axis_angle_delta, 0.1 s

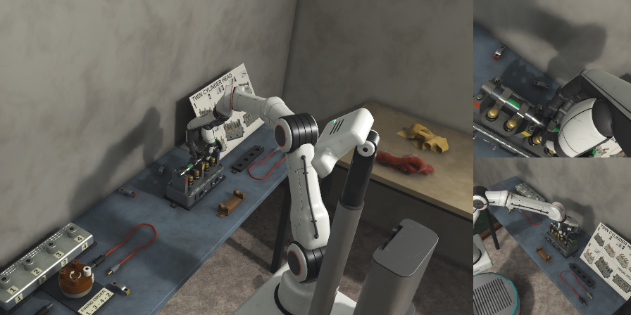R 684 -223 981, -12 -1 -99, 98 13 -12, 21, tips 22 46 176, 35 86 179, 8 90 177, -15 61 80, -31 60 72. Base. Camera -359 993 2146, 47 -66 -59, -77 -64 9

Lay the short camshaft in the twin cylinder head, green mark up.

position: 0.1 0.0 -0.1; rotation: -0.15 0.99 0.07 7.2; gripper: 0.6; thumb: 0.1 1.7 -0.5; index: -0.2 -1.1 -0.4; middle: 0.0 -0.4 -0.2; ring: 0.0 0.0 0.0; little: 0.1 0.0 0.0
base: 0.0 0.0 0.0
